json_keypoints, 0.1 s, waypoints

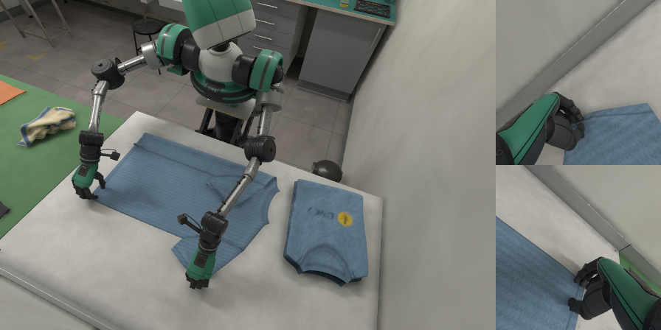R 644 -253 16, 1 -1 -100, 100 3 1, 30, tips 15 25 124, 21 69 125, 4 70 125, -13 69 121, -28 70 109. L 748 249 14, 1 0 -100, -100 0 -1, 6, tips 16 -42 119, 20 -60 123, 4 -66 123, -13 -66 122, -28 -68 109. Base. Camera 858 404 856, -56 -16 -81, -38 92 7
{"right": {"points": [642.9, -252.1, 136.0, 618.8, -253.9, 15.8, 668.4, -252.2, 16.1], "thumb": [14.9, 25.3, 124.3], "index": [20.9, 69.5, 125.3], "middle": [3.9, 70.4, 125.2], "ring": [-12.9, 69.0, 121.5], "little": [-27.8, 70.2, 109.1]}, "left": {"points": [747.3, 249.1, 133.6, 735.7, 248.6, 13.5, 761.2, 248.6, 13.7], "thumb": [16.3, -42.4, 119.2], "index": [20.4, -59.9, 122.5], "middle": [4.2, -66.0, 123.4], "ring": [-12.6, -66.4, 121.8], "little": [-27.9, -68.3, 108.9]}, "base": [0.0, 0.0, 0.000]}

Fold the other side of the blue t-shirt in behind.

{"right": {"points": [641.9, -252.5, 131.7, 632.9, -253.7, 11.7, 652.9, -253.0, 11.8], "thumb": [17.5, 51.4, 115.7], "index": [20.9, 56.7, 121.7], "middle": [3.9, 63.1, 123.1], "ring": [-12.9, 65.1, 121.5], "little": [-27.8, 66.8, 109.1]}, "left": {"points": [746.7, 249.3, 130.7, 737.7, 248.4, 10.7, 757.7, 248.6, 10.8], "thumb": [17.6, -51.0, 116.1], "index": [20.0, -54.8, 120.9], "middle": [4.2, -62.0, 122.8], "ring": [-12.6, -62.4, 121.7], "little": [-27.9, -64.9, 108.9]}, "base": [-0.9, -0.5, 0.000]}
